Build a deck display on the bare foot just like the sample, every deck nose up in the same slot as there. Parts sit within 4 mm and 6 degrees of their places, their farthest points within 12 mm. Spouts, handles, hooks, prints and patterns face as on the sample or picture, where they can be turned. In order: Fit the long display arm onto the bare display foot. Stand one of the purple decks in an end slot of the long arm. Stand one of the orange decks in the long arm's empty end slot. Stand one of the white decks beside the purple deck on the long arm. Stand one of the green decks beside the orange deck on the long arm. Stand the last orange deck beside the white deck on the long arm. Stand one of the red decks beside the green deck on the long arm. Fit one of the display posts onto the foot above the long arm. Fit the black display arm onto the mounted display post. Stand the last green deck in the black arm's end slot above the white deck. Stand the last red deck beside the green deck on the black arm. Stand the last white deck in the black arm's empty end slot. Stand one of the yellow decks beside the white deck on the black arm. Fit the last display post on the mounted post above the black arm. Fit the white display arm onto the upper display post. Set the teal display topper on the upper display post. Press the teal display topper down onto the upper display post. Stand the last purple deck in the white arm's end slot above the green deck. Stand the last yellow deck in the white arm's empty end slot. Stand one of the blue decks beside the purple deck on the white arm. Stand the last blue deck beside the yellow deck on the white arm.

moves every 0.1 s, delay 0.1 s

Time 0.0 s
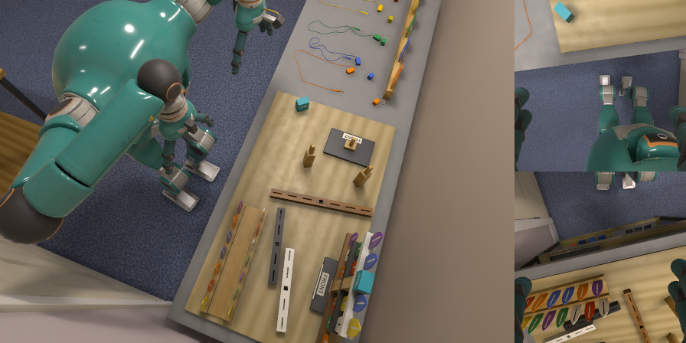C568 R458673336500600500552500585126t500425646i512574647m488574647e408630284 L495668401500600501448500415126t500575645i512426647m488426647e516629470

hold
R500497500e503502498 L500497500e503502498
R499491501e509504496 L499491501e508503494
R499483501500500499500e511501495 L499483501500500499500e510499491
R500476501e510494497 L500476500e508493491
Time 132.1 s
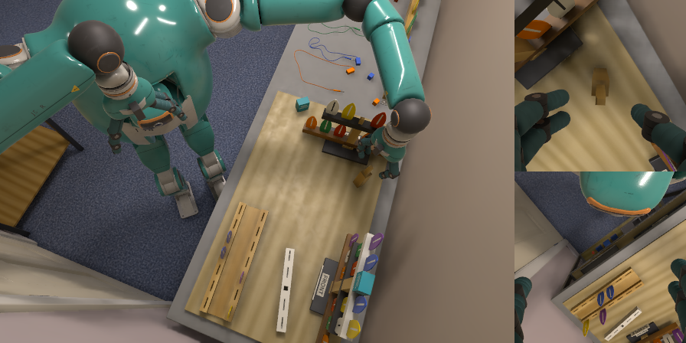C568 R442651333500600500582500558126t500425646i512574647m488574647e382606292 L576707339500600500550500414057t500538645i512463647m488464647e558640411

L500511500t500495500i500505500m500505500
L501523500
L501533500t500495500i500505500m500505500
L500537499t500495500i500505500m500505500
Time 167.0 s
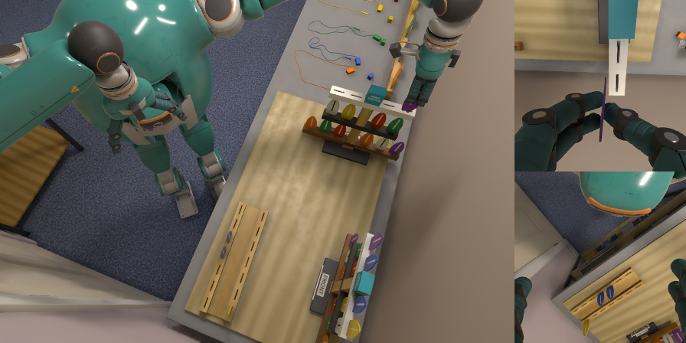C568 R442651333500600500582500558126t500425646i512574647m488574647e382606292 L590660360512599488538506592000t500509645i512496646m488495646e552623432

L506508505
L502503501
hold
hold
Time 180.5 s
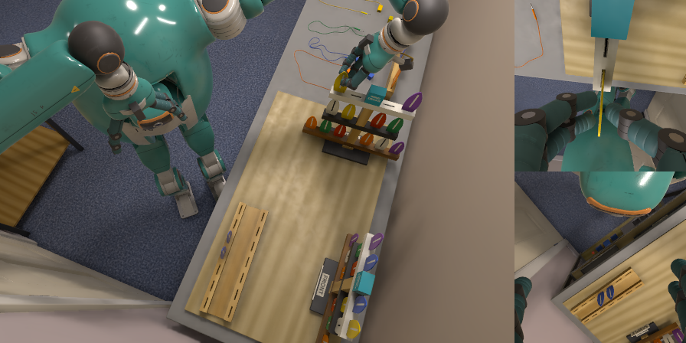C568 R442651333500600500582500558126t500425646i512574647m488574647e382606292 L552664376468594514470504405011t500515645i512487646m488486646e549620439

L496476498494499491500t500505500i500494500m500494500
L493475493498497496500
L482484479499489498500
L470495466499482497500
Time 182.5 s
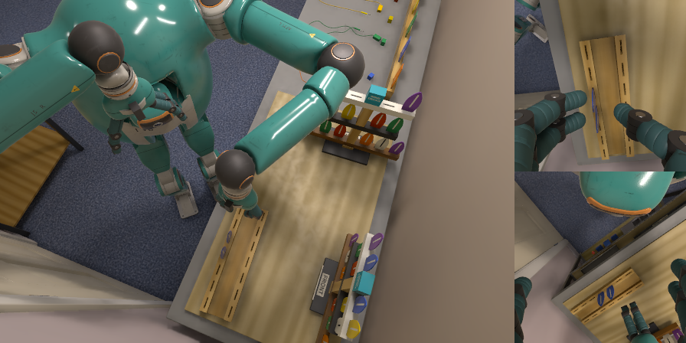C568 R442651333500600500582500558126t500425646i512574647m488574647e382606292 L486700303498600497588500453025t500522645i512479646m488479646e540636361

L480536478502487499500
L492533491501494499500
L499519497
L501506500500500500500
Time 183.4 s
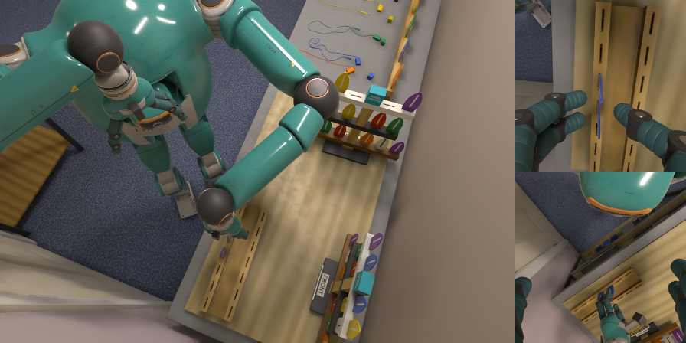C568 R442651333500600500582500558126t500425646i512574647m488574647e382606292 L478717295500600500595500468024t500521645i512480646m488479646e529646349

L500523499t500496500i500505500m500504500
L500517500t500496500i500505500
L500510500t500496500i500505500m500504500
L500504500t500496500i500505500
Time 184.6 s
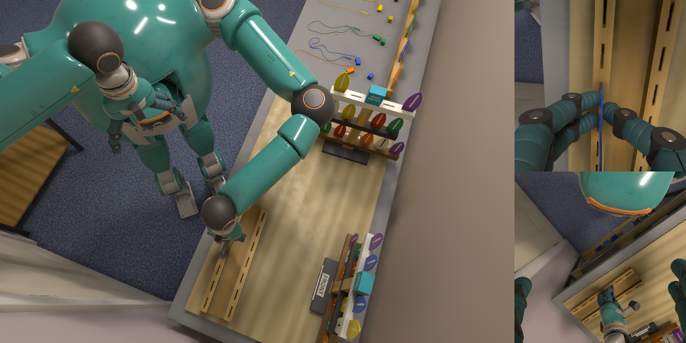C568 R442651333500600500582500558126t500425646i512574647m488574647e382606292 L478726295499600500594501467000t500510646i512493647m488492647e528652348

L525466516500510500500t500489496i500507497m500504498
L538465523500515501500t500485494i500511496m500506497
L546468528501519501500t500487494m500508496
L550471530501521501500m500509495
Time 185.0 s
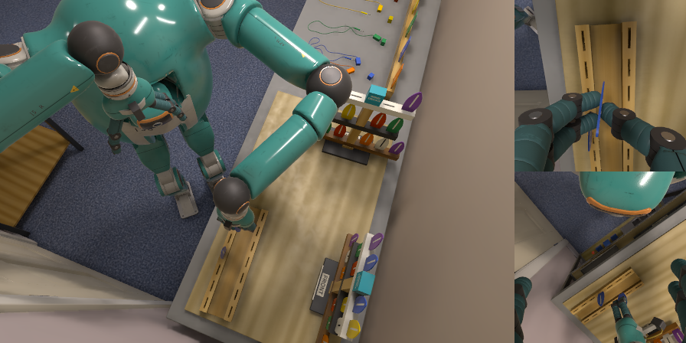C568 R442651333500600500582500558126t500425646i512574647m488574647e382606292 L488712301499600500589501454000t500507645i512494647m488492647e538643357

L550471530501521501500i500511495
L550471530501521500500m500509496e524480546
L550472529501521500500e519481546
L550472530501521500500
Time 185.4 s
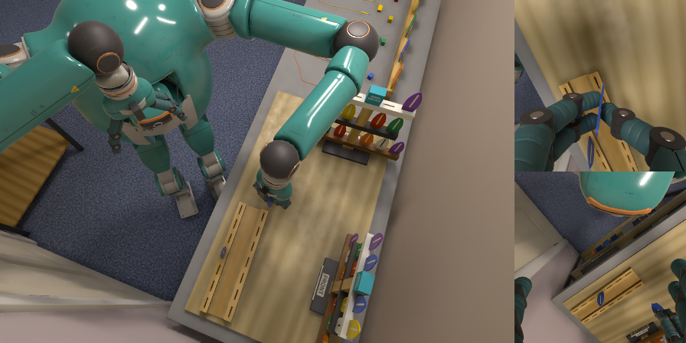C568 R442651333500600500582500558126t500425646i512574647m488574647e382606292 L510699314498600501570502428000t500507645i512494647m488493646e551635378

L550471530501522500500
L550473530501522500500
L550472530501521500500
L550472530501521500500
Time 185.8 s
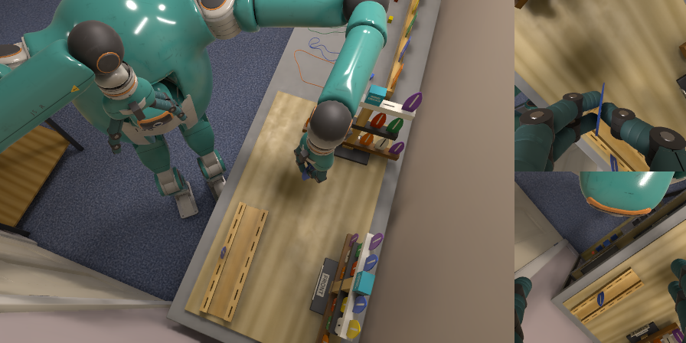C568 R442651333500600500582500558126t500425646i512574647m488574647e382606292 L532686328498600502543503410000t500507645i512494647m488493646e555629398

L550472530501522500500
L549473531501522500500
L549473532501522500500
L549473533501522499500
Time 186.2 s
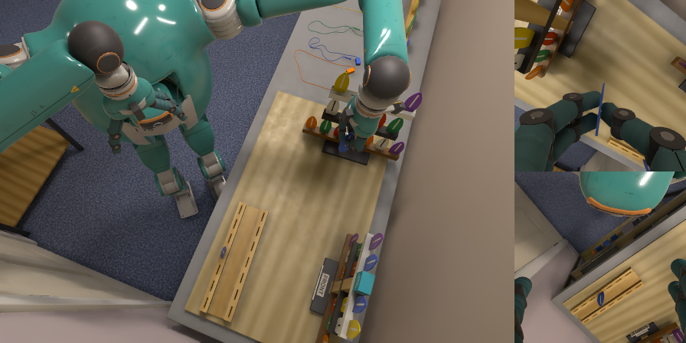C568 R442651333500600500582500558126t500425646i512574647m488574647e382606292 L554674342498600504512504401000t500507645i512494647m488493646e555625414

L547474534501521499500
L542477537501520499500
L535481537501519499500
L523494527501514499500
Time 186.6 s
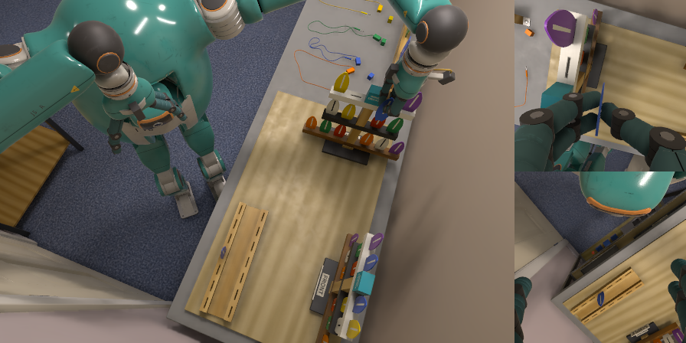C568 R442651333500600500582500558126t500425646i512574647m488574647e382606292 L575662358500600505481505402000t500507645i512494647m488493646e554623424

L511506515501508500500
L504508506
hold
hold
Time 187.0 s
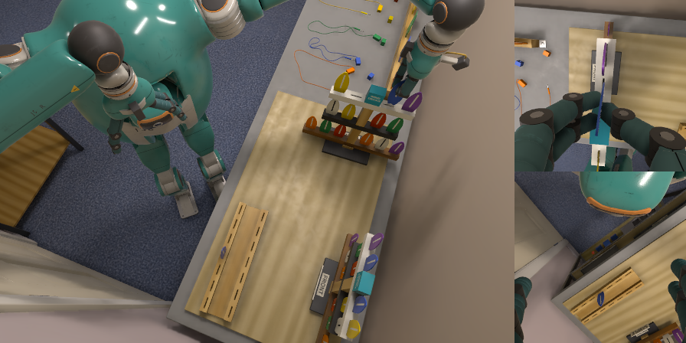C568 R442651333500600500582500558126t500425646i512574647m488574647e382606292 L581662366501600507467506406000t500507645i512494647m488493646e552622429

hold
L500500499500499499500
L499500499501496498500
L498502499501495498500
L499504499501497499500
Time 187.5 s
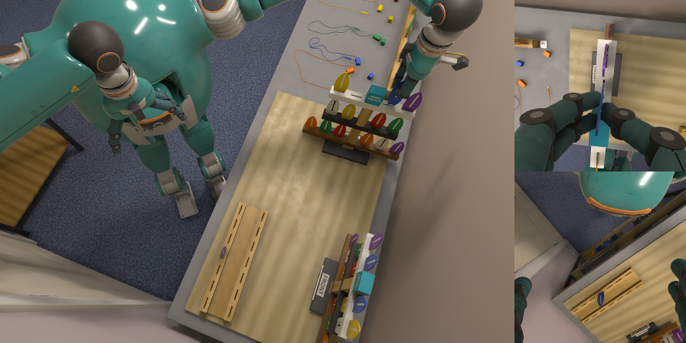C568 R442651333500600500582500558126t500425646i512574647m488574647e382606292 L581662366502600507470507405000t500507645i512494647m488493646e552622429

L500505500
L500505500
L500505501
L500505500
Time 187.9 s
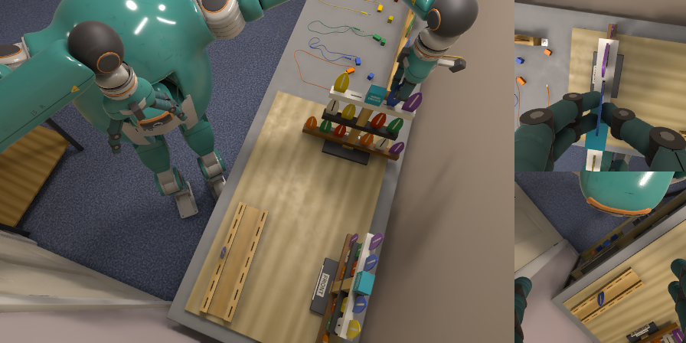C568 R442651333500600500582500558126t500425646i512574647m488574647e382606292 L581664366503600508473509404000t500507645i512494647m488493646e552622429

L500505500
L500505500
L500504500
hold
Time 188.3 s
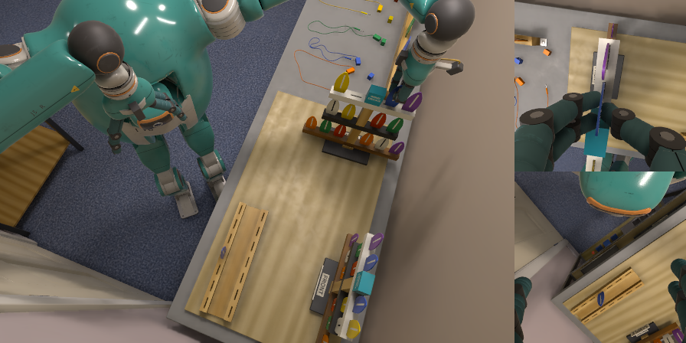C568 R442651333500600500582500558126t500425646i512574647m488574647e382606292 L581666366503600508473509404000t500507645i512494647m488493646e552623430

hold
hold
L500501500t500494497i500506497m500504498
Lt500499500i500501500m500501500
L500501500t500501500i500498500m500498500
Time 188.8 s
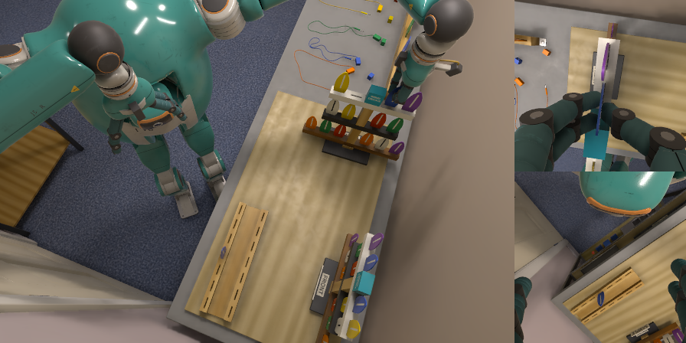C568 R442651333500600500582500558126t500425646i512574647m488574647e382606292 L581667366503600508473509404000t500508645i512494647m488492646e552623430

L500498500t500503500i500497500m500497500
L500487500t500504500i500496500m500496500
L499474499t500508500i500491500m500492500
L495469497500498501500t500511500i500488500m500489500
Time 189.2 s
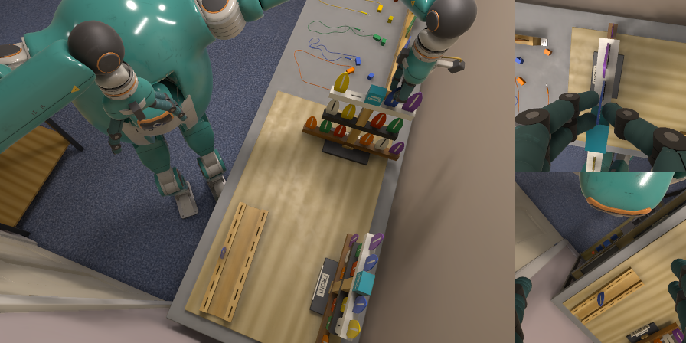C568 R442651333500600500582500558126t500425646i512574647m488574647e382606292 L581663366503600508473508404005t500511646i512490647m488489646e552622430

L489472492500495502500t500509500m500492500
L474485481500490502500t500506500e502497483
L460500470499485503500e502497482
L453511465499482503500m500499500e502499481
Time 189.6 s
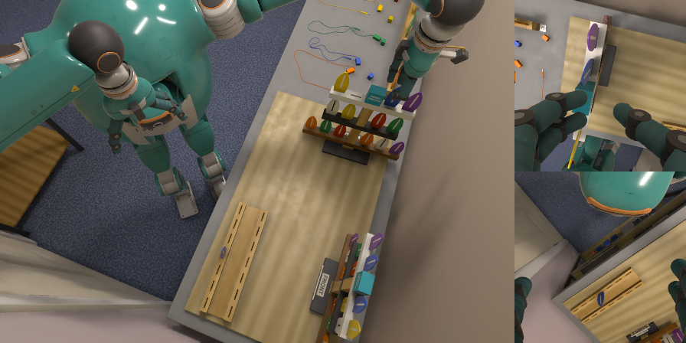C568 R442651333500600500582500558126t500425646i512574647m488574647e382606292 L572654359499600507484507402025t500521646i512479647m488480646e553621424

L452518464500480502500
L453522464499480502500
L453524465499480503500
L453524465499480503500
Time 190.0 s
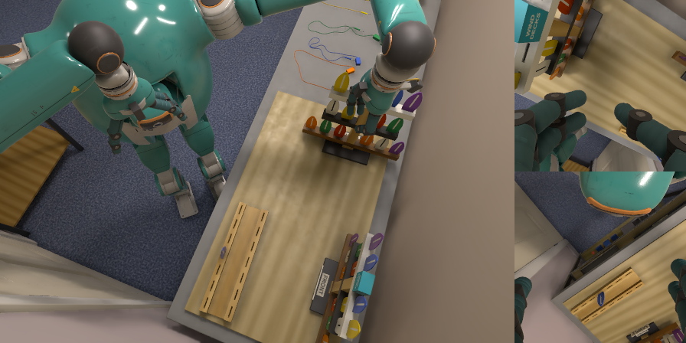C568 R442651333500600500582500558126t500425646i512574647m488574647e382606292 L551662343495600505513506401026t500522646i512479647m488479646e554622414

L453525464498480502500
L453526465498480502500
L454526465498480502500e496506465
L454526465498480501500
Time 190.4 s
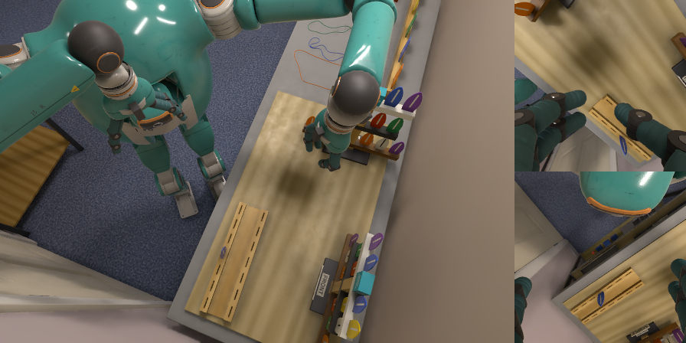C568 R442651333500600500582500558126t500425646i512574647m488574647e382606292 L530674327491600501541505409026t500522646i512479647m488479646e555626401

L454525465498480501500
L453526465498480502500
L453526465498480501500
L454527466498480501500
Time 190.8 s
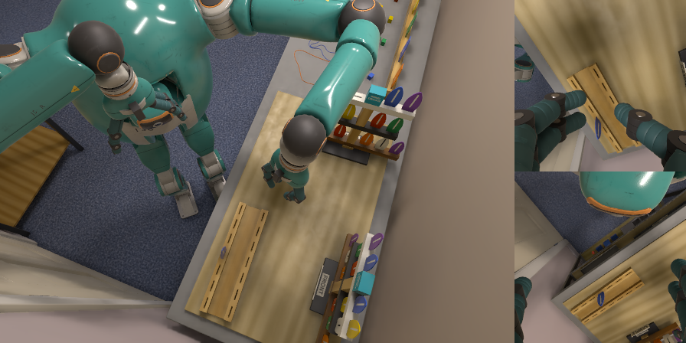C568 R442651333500600500582500558126t500425646i512574647m488574647e382606292 L510685311490599496566504425026t500522646i512479647m488479646e551630383

L454527465497481501500
L454527465497481501500e475510459
L454527466497480501500
L456529467497481500500
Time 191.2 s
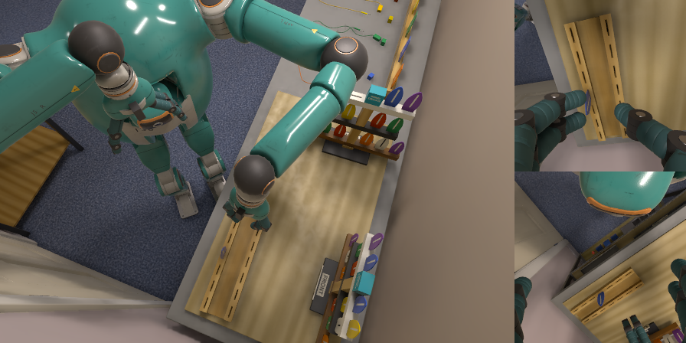C568 R442651333500600500582500558126t500425646i512574647m488574647e382606292 L489697295491599490585502448026t500522646i512479647m488479646e542635363

L460532470497483500500
L474533480497489500500
L488531491498495500500
L497519498498498500500
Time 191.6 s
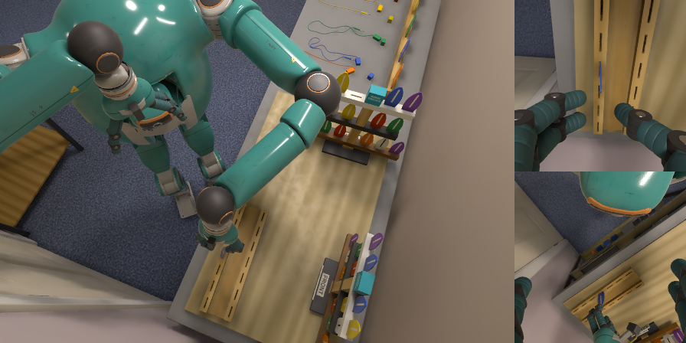C568 R442651333500600500582500558126t500425646i512574647m488574647e382606292 L475711284494599485594500466026t500522646i512479647m488479646e529642349

L500507500499499500500
hold
hold
L501511500t500495500i500505500m500504500
L501523500i500506500
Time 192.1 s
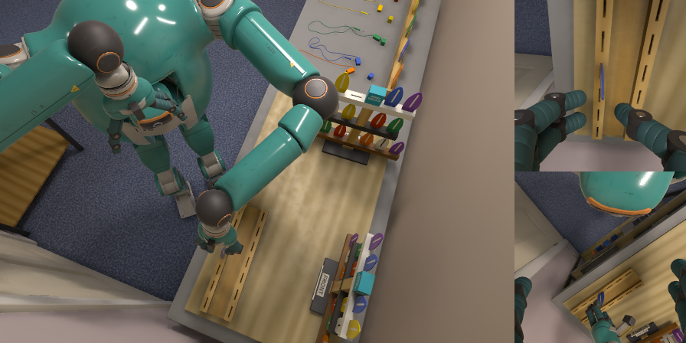C568 R442651333500600500582500558126t500425646i512574647m488574647e382606292 L474715284494598484595500468026t500522646i512479647m488479646e529645348

L500527500t500495500i500506500m500505500
L500523500t500495500i500506500m500505500
L500517500t500495500i500506499m500505500
L500511500t500495500i500506499m500505500
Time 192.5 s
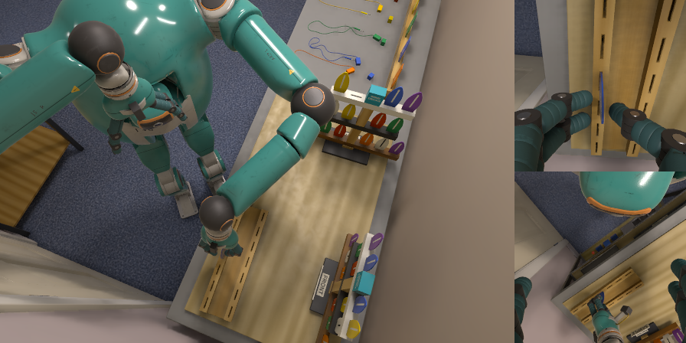C568 R442651333500600500582500558126t500425646i512574647m488574647e382606292 L474725284494598484595500467014t500516646i512485647m488484646e528651347

L500505500t500495500i500506500m500505500
Lt500495500i500505500m500505500
Lt500495500i500505500m500505500
Lt500495500m500505500
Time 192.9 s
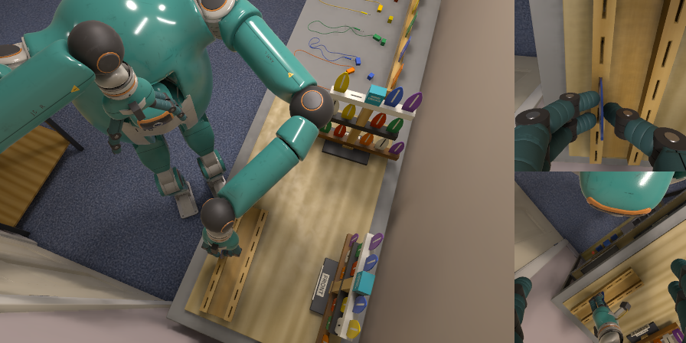C568 R442651333500600500582500558126t500425646i512574647m488574647e382606292 L475728284494598484595500467002t500510646i512492647m488490647e528652347

Lt500499500i500501500m500501500
L500498500t500494497i500505498m500503498
L500490500t500490494i500509495m500507496
L502479502500501500500t500487493i500511495m500509496
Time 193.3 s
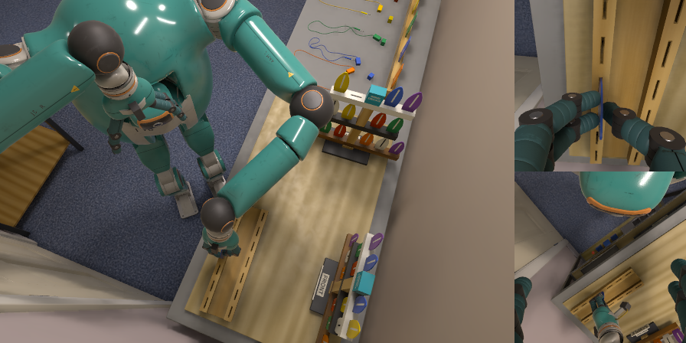C568 R442651333500600500582500558126t500425646i512574647m488574647e382606292 L475728284494598484595500467000t500508646i512493647m488492647e528652347

L511469510500506501500m500509496
L521464519500511501500
L532465528500515501500e532476532
L539467535501519501500
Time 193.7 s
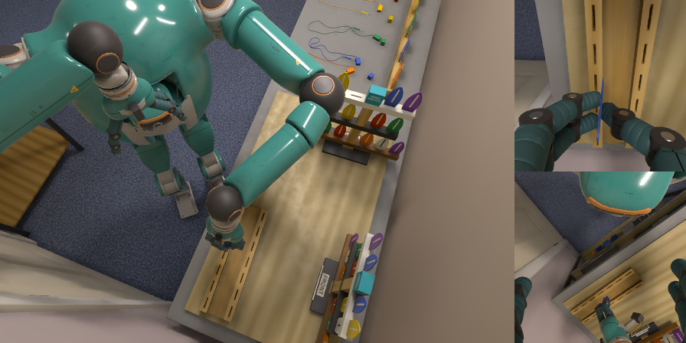C568 R442651333500600500582500558126t500425646i512574647m488574647e382606292 L479715289492598484591501459000t500507645i512494647m488493646e534645353

L542469538501521501500
L543470538501521500500
L543470538501521500500
L542471538501522500500
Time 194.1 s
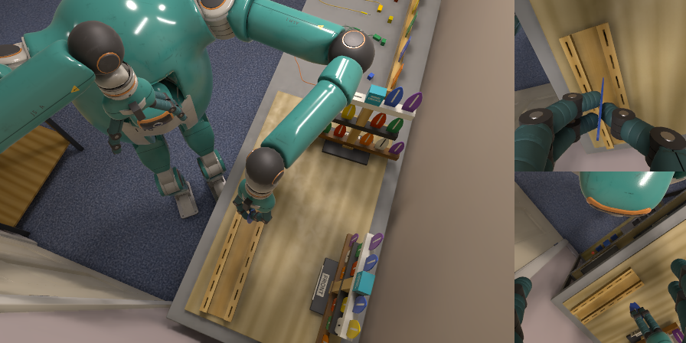C568 R442651333500600500582500558126t500425646i512574647m488574647e382606292 L497701305487598487575502434000t500507645i512494647m488493646e548637373

L542471539502522500500
L543471539502521501500
L543471538501521501500
L543471538501522500500
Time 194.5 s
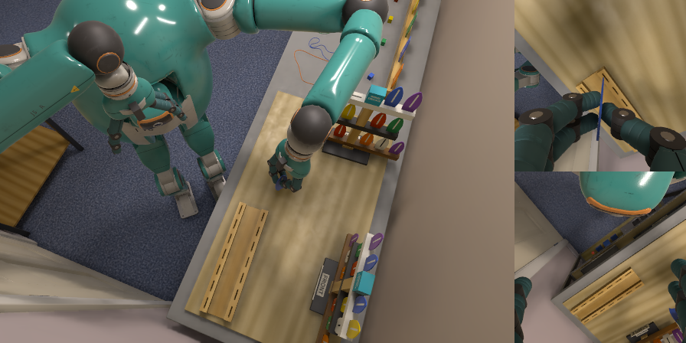C568 R442651333500600500582500558126t500425646i512574647m488574647e382606292 L515688322483598494550503414000t500507645i512494647m488493646e555631395

L542471538501522500500
L542472538501521500500
L542472539501522500500
L541472540501522499500
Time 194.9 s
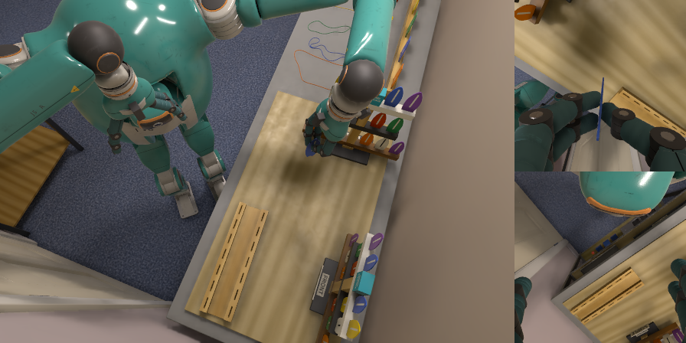C568 R442651333500600500582500558126t500425646i512574647m488574647e382606292 L534675340481598500520504402000t500507645i512494647m488493646e556626414

L541473540501522499500
L540475541501522500500
L537479543501521500500
L532485542501520499500
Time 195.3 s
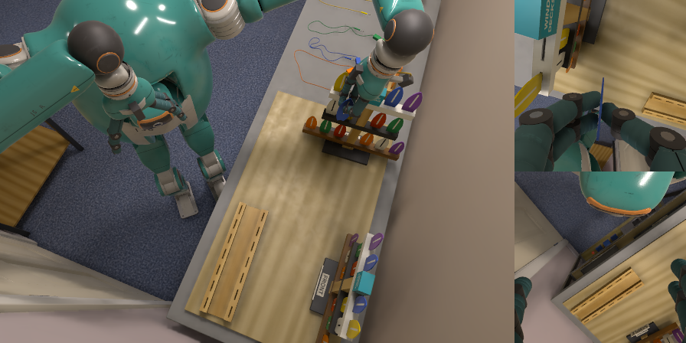C568 R442651333500600500582500558126t500425646i512574647m488574647e382606292 L552663358482598507487505401000t500507645i512494647m488493646e553622427

L521497530502514499500
L510508516502508499500
L504509506
hold
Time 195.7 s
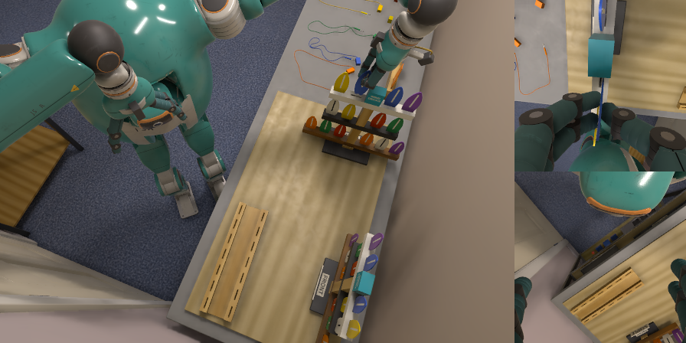C568 R442651333500600500582500558126t500425646i512574647m488574647e382606292 L562661372485598512467507406000t500507645i512494647m488493646e550621435

hold
hold
L499500501499498500500
L498501501498495500500
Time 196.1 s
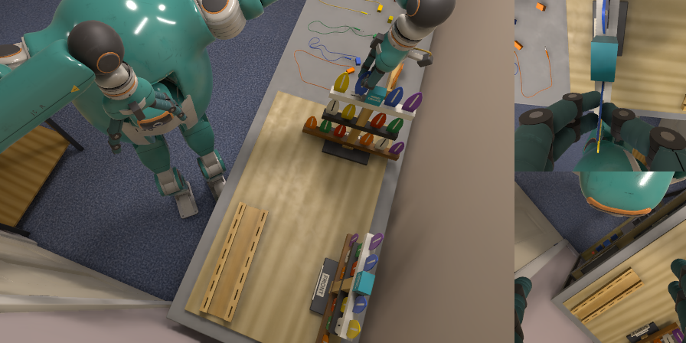C568 R442651333500600500582500558126t500425646i512574647m488574647e382606292 L562662372485598512466507406000t500507645i512494647m488493646e550621436

L499502501499495500500
L499504500
L500506500
L500506500
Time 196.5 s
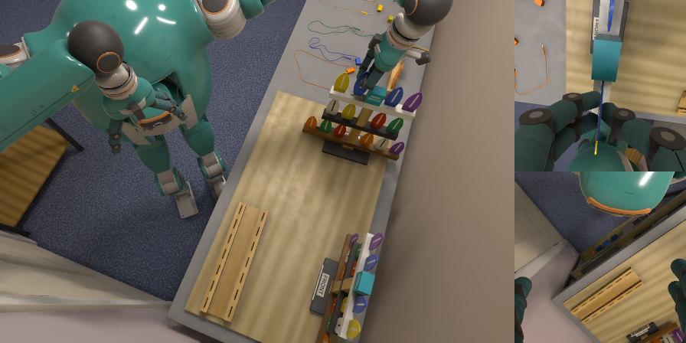C568 R442651333500600500582500558126t500425646i512574647m488574647e382606292 L562663373485598510471506404000t500507645i512494647m488493646e549620437

L500505500
L500505500
L500506500
L500506500
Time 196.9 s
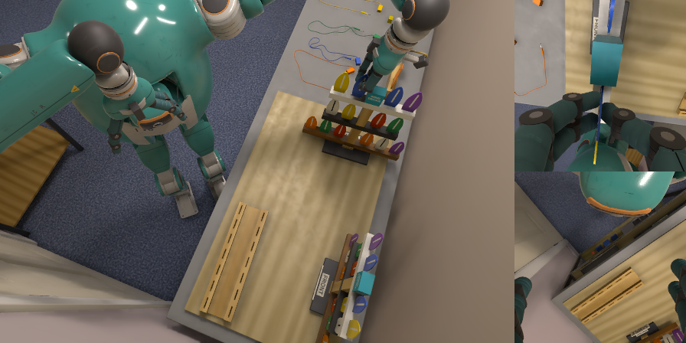C568 R442651333500600500582500558126t500425646i512574647m488574647e382606292 L562666373485598510471506404000t500507645i512494647m488493646e549620438

L500504500
L500502500
hold
hold
L500501500t500491496i500508496m500507497
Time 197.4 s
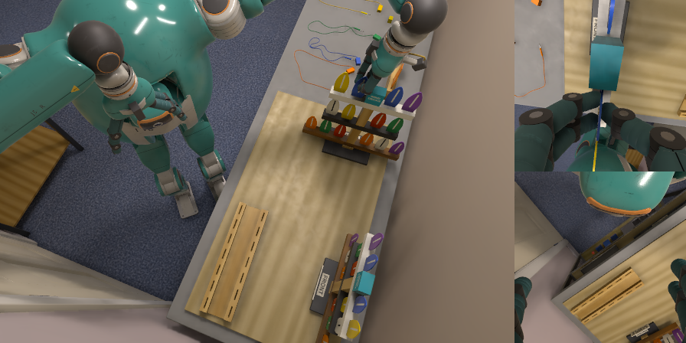C568 R442651333500600500582500558126t500425646i512574647m488574647e382606292 L562667373485598510471506404000t500507645i512494647m488493646e549620438

Lt500497499i500503499m500502499
Lt500501500i500499500m500499500
L500498500t500502500i500498500m500498500
L500488500t500503500i500497500m500497500
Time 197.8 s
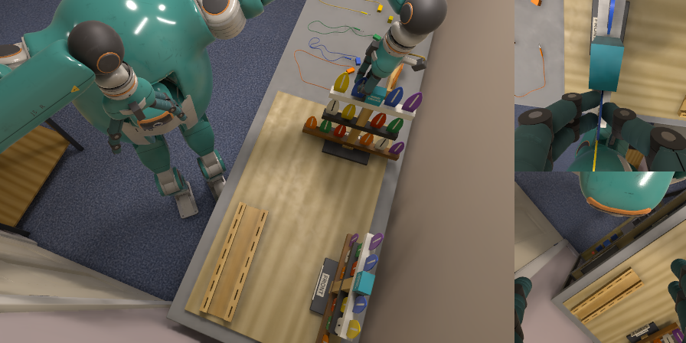C568 R442651333500600500582500558126t500425646i512574647m488574647e382606292 L562667373485598510471506404000t500509646i512493647m488491646e549620438

L500477500t500504500i500496500m500496500
L502470502499498501500t500512500i500488500m500488500
L505469505499496501500t500519500i500480500m500481500
L512480513500490501500t500525500i500475500m500475500
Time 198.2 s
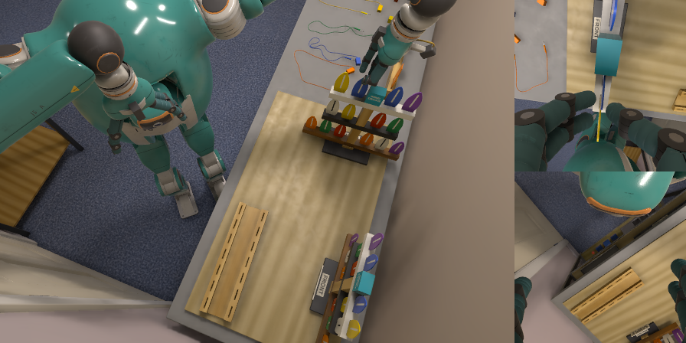C568 R442651333500600500582500558126t500425646i512574647m488574647e382606292 L562657373484598509473504404015t500517646i512485647m488484646e549620437

L520494521500483501500t500527500i500472500m500472500
L527502529499478500500t500527500i500472500m500472500e491499521
L531506533499475500500t500522500i500477500m500478500
L532508533499473501500t500514499
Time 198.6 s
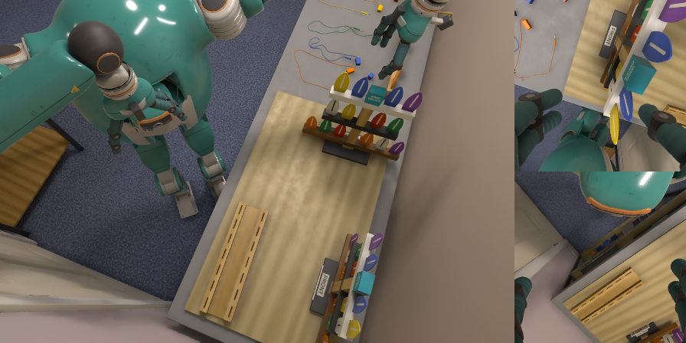C568 R442651333500600501582500558126t500425646i512574647m488574647e382606292 L572654384482598503500503400080t500549646i512452648m488451647e547619442

L532508534500473500500i500493499
L531509534500473500500
L531509533499473500500t500501500
L532509533499473500500
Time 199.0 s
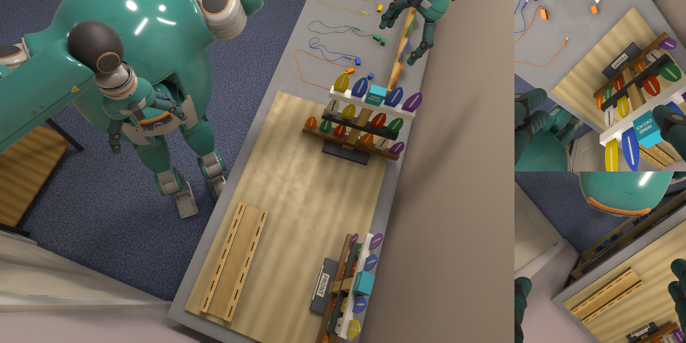C568 R442651333500600500582500558126t500425646i512574647m488574647e382606292 L586658399481598495541503409099t500559645i512442647m488443647e542618450

L532509534499473499500e497502507
L531509533499474499500
L530508531499475499500
L525507526500479499500
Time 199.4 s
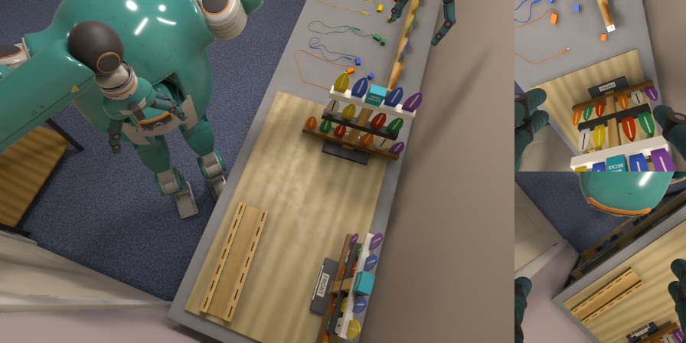C568 R442651333500600500582500558126t500425646i512574647m488574647e382606292 L600662414486598486574501433100t500559645i512442647m488443647e540618452

L518505519500484499500
L510503511500491500500
hold
hold
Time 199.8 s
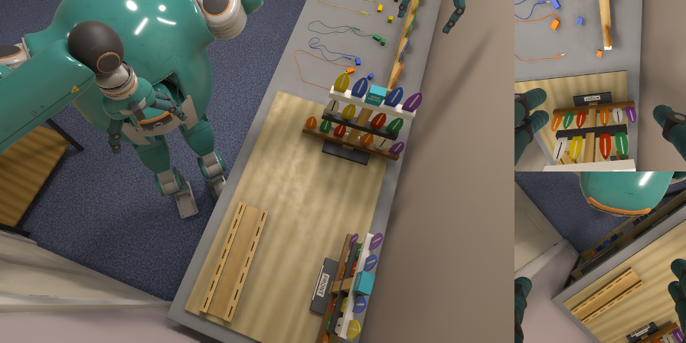C568 R442651333500600500582500558126t500425646i512574647m488574647e382606292 L606664421489598483586501449100t500559645i512442647m488443647e541618452

hold
hold
hold
hold
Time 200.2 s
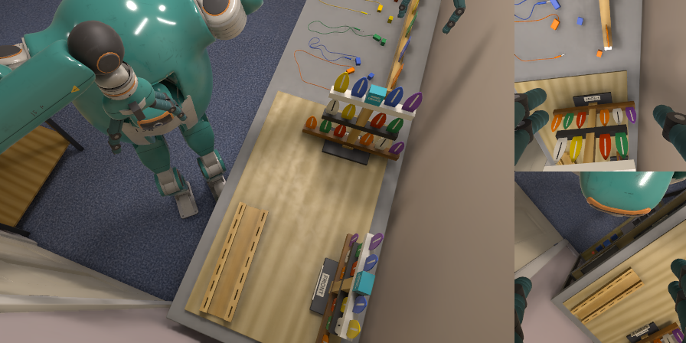C568 R442651333500600500582500558126t500425646i512574647m488574647e382606292 L606664421489598483586501449100t500559645i512442647m488443647e541618452

hold
hold
hold
hold
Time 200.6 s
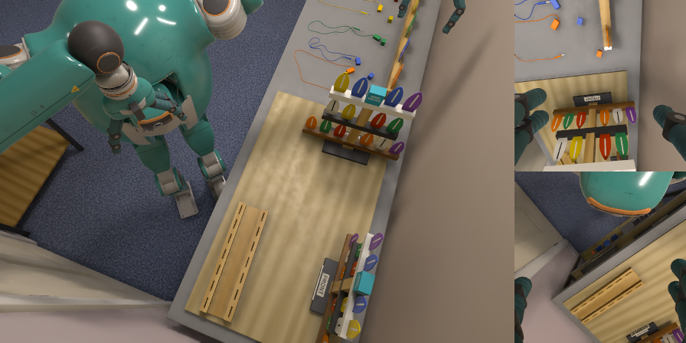C568 R442651333500600500582500558126t500425646i512574647m488574647e382606292 L606664421489598483586501449100t500559645i512442647m488443647e541618452

hold
hold
hold
hold
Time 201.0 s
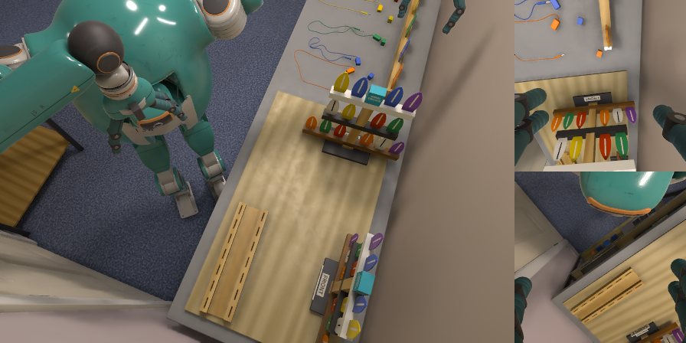C568 R442651333500600500582500558126t500425646i512574647m488574647e382606292 L606664421489598483586501449100t500559645i512442647m488443647e541618452

done
